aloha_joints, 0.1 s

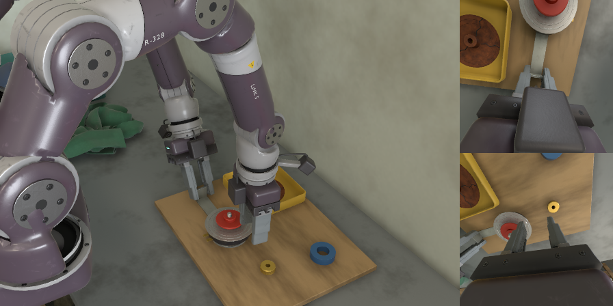R joints -11 32 39 87 2 21 -162, 433 -114 86, 0 1 -100, -15 -99 -1, 44. L joints -1 39 52 72 61 32 -147, 426 76 35, -2 -47 -88, -100 2 1, 26. Torso joints 793. Base. Camera 17 -720 786, 42 69 -59, 86 -51 1
[-0.022, 0.674, 0.915, 1.262, 1.070, 0.563, -2.568, 0.27, -0.193, 0.566, 0.676, 1.525, 0.028, 0.371, -2.820, 0.47, 0.793, 0.000, 0.000, 0.000]

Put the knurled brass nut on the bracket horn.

[-0.023, 0.677, 0.911, 1.263, 1.065, 0.564, -2.560, 0.00, -0.112, 0.609, 0.690, 1.502, 0.005, 0.333, -2.788, 0.47, 0.793, 0.000, 0.000, 0.000]
